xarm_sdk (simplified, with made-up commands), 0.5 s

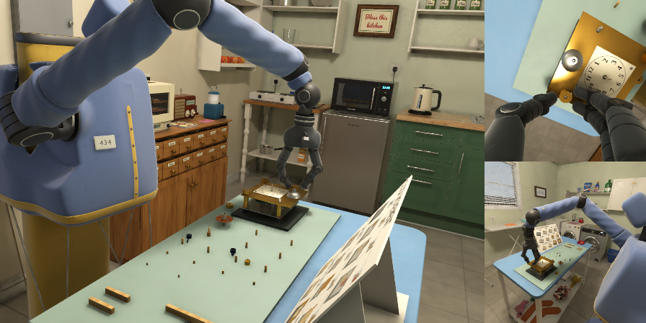R 654 274 108, 0 0 -100, -87 -50 0, 28, tips 0 -26 177, 15 24 178, -15 24 178. Base. Camera 1141 -782 472, -53 81 -26, 82 57 8
arm.set_servo_cartesian([653.9, 274.5, 108.1, 179.7, -0.2, -60.3])
arm.set_gripper_position(156)
arm.move_thumb(0.0, -26.0, 176.6)
arm.move_index(15.2, 24.3, 178.0)
arm.move_middle(-15.2, 24.4, 178.4)
base.move(0.0, 0.0, 0.0)

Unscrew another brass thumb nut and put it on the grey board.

arm.set_servo_cartesian([654.8, 272.4, 107.9, 179.7, -0.5, -117.4])
arm.move_thumb(0.0, -26.3, 176.5)
arm.move_index(15.2, 24.4, 177.9)
arm.move_middle(-15.2, 24.8, 178.2)
base.move(-0.1, 0.0, 0.0)
